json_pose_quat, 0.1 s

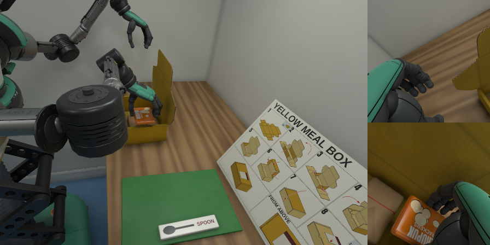R 500 1 920, -1 -1 -100, 100 -7 -1, 65, tips 14 6 125, 21 86 125, 4 86 125, -12 87 122, -28 82 109. L 554 299 1073, -1 -21 -98, -100 8 0, 45, tips 15 -16 124, 21 -77 125, 4 -77 125, -13 -77 122, -27 -79 109. Base. Camera 337 -627 1350, 39 72 -58, 91 -38 13
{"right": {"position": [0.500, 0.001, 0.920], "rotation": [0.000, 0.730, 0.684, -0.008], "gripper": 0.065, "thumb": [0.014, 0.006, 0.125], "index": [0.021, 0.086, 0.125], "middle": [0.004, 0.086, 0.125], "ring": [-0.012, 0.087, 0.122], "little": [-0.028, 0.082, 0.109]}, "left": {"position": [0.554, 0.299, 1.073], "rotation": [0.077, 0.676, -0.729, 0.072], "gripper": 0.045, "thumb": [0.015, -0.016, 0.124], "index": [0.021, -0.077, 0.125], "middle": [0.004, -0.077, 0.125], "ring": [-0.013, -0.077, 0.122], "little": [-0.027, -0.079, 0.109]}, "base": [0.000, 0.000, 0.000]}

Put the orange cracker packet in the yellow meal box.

{"right": {"position": [0.509, 0.057, 0.913], "rotation": [0.002, 0.730, 0.684, -0.002], "gripper": 0.050, "thumb": [0.014, 0.022, 0.124], "index": [0.021, 0.076, 0.125], "middle": [0.004, 0.082, 0.125], "ring": [-0.013, 0.084, 0.122], "little": [-0.028, 0.083, 0.109]}, "left": {"position": [0.553, 0.299, 1.073], "rotation": [0.077, 0.676, -0.729, 0.073], "thumb": [0.016, -0.017, 0.125], "index": [0.021, -0.076, 0.125], "middle": [0.004, -0.076, 0.125]}}
